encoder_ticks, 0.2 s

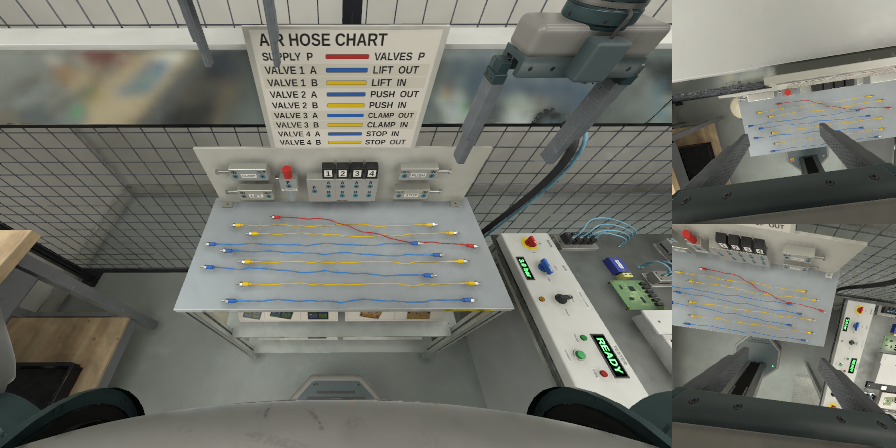R joints 120 54 -89 122 118 -101 71, 451 -264 490, 0 0 -100, 0 -100 0, 128. L joints 124 22 -114 65 122 -94 38, 705 189 529, 0 0 -100, 0 -100 0, 128. Torso joints 867. Base. Head 0 53. Camera 131 -1 734, 60 0 -80, 0 -100 0
3411,2659,1031,3437,3395,901,2859,128,3454,2298,750,2789,3435,973,2478,128,867,0,0,2048,2047,2648

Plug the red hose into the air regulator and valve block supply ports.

3395,2676,1016,3444,3363,916,2890,120,3446,2317,745,2832,3429,1009,2540,120,867,0,0,2048,2047,2647
